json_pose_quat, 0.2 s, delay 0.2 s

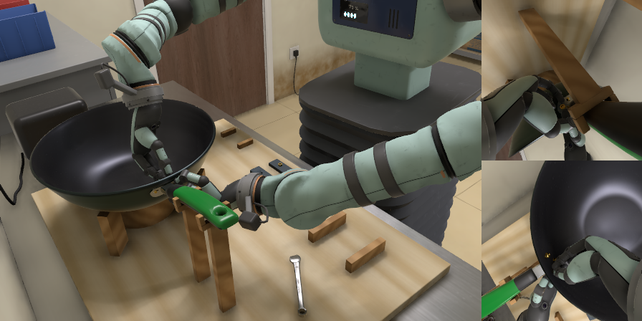R 580 -17 1017, 3 89 -46, 24 -46 -86, 0, tips 11 37 103, 18 43 104, 3 48 104. L 581 -2 1008, 47 -76 46, -10 47 88, 7, tips 15 -26 90, 17 -54 92, 6 -37 59. Base. Camera 831 484 1397, -52 -65 -56, -75 66 -7
{"right": {"position": [0.580, -0.017, 1.017], "rotation": [0.513, -0.850, -0.098, -0.075], "gripper": 0.000, "thumb": [0.011, 0.037, 0.103], "index": [0.018, 0.043, 0.104], "middle": [0.003, 0.048, 0.104]}, "left": {"position": [0.581, -0.002, 1.008], "rotation": [0.838, 0.487, 0.182, 0.165], "gripper": 0.007, "thumb": [0.015, -0.026, 0.090], "index": [0.017, -0.054, 0.092], "middle": [0.006, -0.037, 0.059]}, "base": [0.000, 0.000, 0.000]}

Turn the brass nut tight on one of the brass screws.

{"right": {"position": [0.580, -0.016, 1.016], "rotation": [0.512, -0.850, -0.099, -0.074], "thumb": [0.011, 0.038, 0.102], "index": [0.017, 0.043, 0.105]}, "left": {"position": [0.581, -0.001, 1.007], "rotation": [0.834, 0.494, 0.191, 0.154], "gripper": 0.006, "thumb": [0.014, -0.026, 0.091], "index": [0.016, -0.052, 0.092], "middle": [0.006, -0.037, 0.061]}}
